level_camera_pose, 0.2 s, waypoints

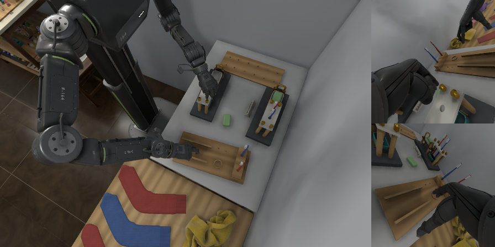R -69 857 235, 0 100 0, 99 0 12, 81, tips 13 -11 103, 20 89 104, 5 89 105, -8 34 56, -18 33 50. L 34 809 476, 7 97 -24, -54 24 81, 0, tips 17 -37 68, 15 -40 105, 5 -37 62, -9 -34 56, -19 -32 50. Base. Camera 978, -7 92 40, 100 8 0
R483714309500600500599500512081t500500500i500500500m500500500r500500500l500500500 L509702369507597476446524581000t500500500i500500500m500500500r500500500l500500500 B500500500

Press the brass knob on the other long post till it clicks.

L508703369t500501500
